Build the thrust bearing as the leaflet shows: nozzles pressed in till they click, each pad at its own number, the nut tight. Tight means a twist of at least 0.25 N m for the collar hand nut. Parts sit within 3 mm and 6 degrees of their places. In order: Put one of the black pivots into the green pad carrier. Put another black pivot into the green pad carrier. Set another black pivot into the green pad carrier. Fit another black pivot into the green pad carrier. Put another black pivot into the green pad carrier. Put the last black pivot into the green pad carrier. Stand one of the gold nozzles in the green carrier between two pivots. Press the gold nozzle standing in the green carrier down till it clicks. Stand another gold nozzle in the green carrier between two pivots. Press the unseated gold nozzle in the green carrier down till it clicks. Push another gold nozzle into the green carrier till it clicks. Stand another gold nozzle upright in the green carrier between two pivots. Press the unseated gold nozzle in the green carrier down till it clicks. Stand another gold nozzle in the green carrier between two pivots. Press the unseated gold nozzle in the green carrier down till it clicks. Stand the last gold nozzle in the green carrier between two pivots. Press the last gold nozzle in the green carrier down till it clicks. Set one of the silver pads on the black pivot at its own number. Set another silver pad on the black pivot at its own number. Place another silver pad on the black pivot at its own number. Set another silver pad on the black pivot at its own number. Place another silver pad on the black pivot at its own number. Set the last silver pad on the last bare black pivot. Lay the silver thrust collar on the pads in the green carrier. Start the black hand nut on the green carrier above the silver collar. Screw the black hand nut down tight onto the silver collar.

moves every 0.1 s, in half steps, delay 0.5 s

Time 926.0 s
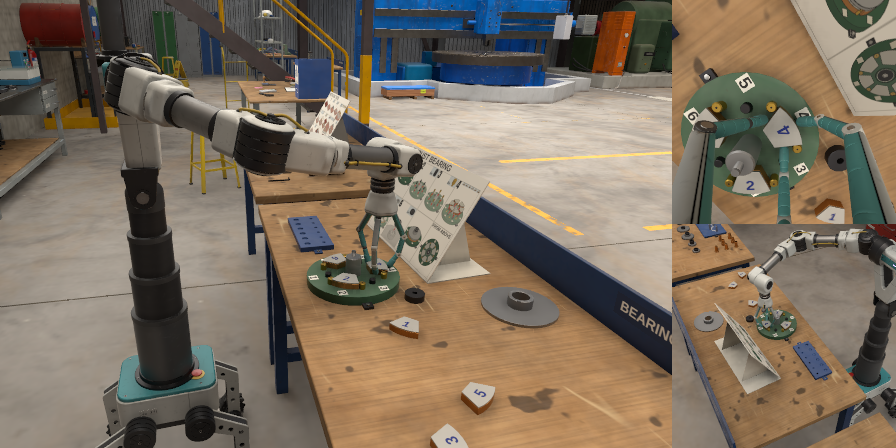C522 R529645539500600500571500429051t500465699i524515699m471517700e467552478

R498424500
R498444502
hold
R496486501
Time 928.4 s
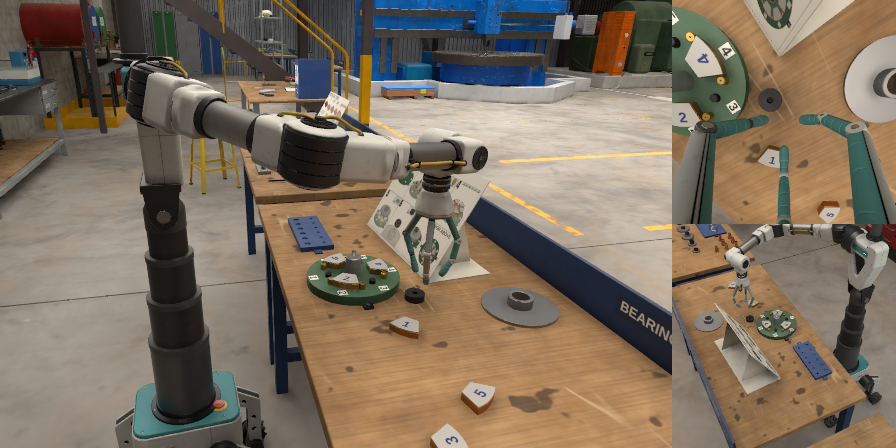C522 R557632502500600500571500429054t500466699i529517700m471517700e492548441

B518446500
B517452500
B514458500
B512465500
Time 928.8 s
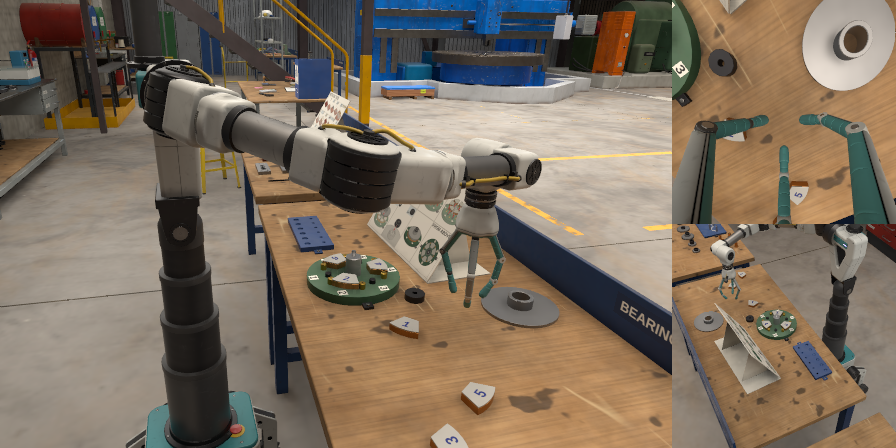C522 R574632478500600500571500429054t500466699i529517700m471517700e510548418

B509473500
B507481500
B504489500
hold
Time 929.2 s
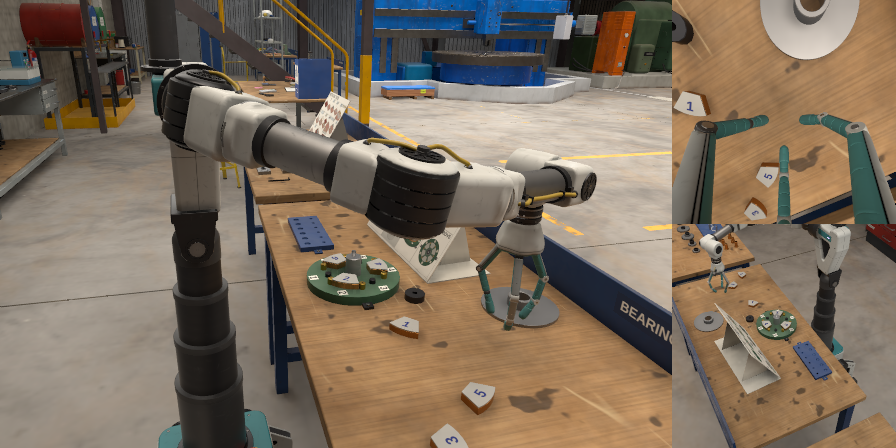C522 R589632460500600500571500429054t500466699i529517700m471517700e525548399

hold
hold
hold
hold
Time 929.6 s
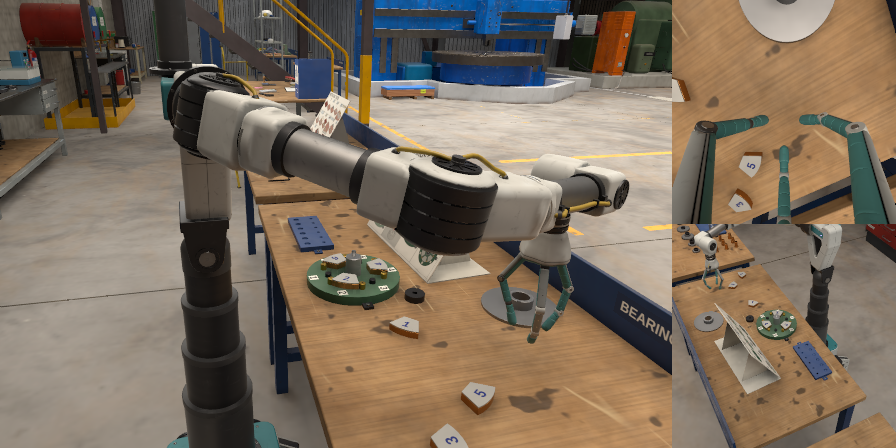C522 R595632451500600500571500429054t500466699i529517700m471517700e533548389

hold
hold
hold
hold
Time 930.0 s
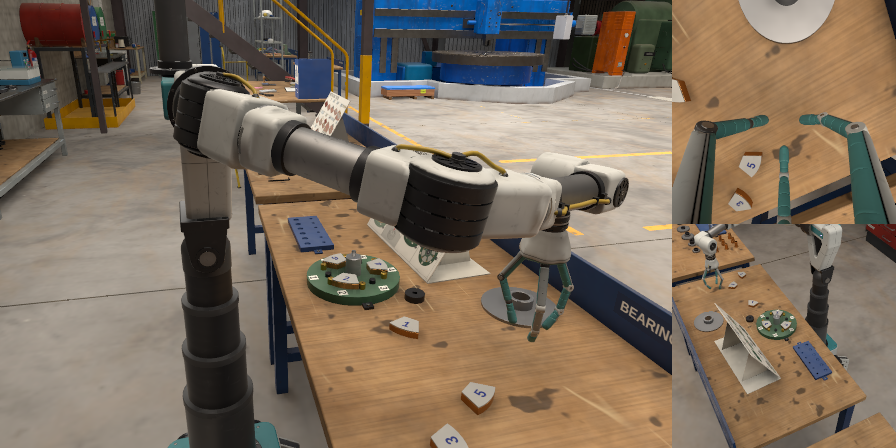C522 R595632452500600500571500429054t500466699i529517700m471517700e533548388

hold
R472482514500502500500t500496501i503502500m496502500
R445466530500504500500
R406458550500510500500t500497500
